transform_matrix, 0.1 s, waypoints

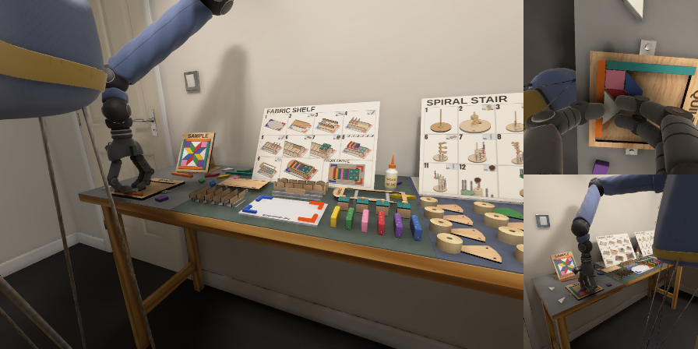R 527 48 17, 1 0 -100, 92 -40 1, 13, tips 0 -20 159, 15 16 160, -15 16 160. Camera -227 -426 254, 96 4 -26, 2 -100 -5
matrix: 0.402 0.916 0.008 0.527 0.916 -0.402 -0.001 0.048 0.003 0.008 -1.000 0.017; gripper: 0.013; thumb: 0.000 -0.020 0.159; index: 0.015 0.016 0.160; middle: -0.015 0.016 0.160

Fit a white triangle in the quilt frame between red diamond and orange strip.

matrix: 0.398 0.917 0.008 0.527 0.917 -0.398 -0.002 0.048 0.001 0.008 -1.000 0.016; gripper: 0.000; thumb: 0.000 -0.015 0.156; index: 0.015 0.013 0.158; middle: -0.015 0.013 0.158
